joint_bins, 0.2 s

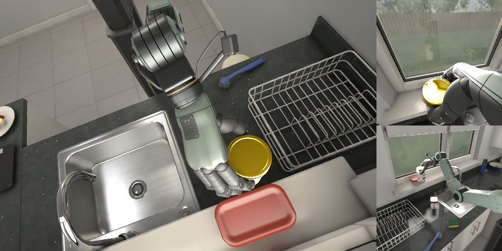R joints 88 55 77 13 -83 39, 209 -802 399, 57 -19 -80, -33 -94 -1, 70, tips 19 11 149, 27 100 150, 5 100 150, -16 94 145. Torso joints 768. Camera 149 -901 813, -8 43 -90, 97 -16 -17

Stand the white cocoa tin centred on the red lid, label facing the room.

126 146 90 116 149 137 123 128 128 128 128 128 128 128 128 128 128 128 128 128
